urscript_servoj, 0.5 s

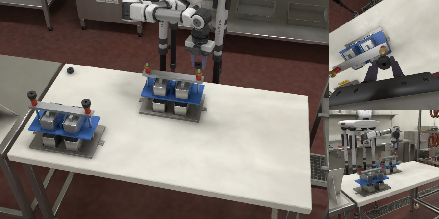R joints 41 107 -72 107 -68 102 -97, 663 124 1065, 0 0 -100, 21 98 0, 34. Torso joints 606. Base. Camera 2047 301 2140, -70 -17 -69, -22 98 -1
servoj([0.7123, 1.8678, -1.2498, 1.8677, -1.1817, 1.7726, -1.6879])
rq_move(177)
set_torso([0.606])
set_base([0.000, 0.000, 0.0000])

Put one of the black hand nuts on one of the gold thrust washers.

servoj([0.7217, 1.8592, -1.2541, 1.9027, -1.1856, 1.7582, -1.6668])
rq_move(203)
set_base([0.000, 0.000, -0.0001])
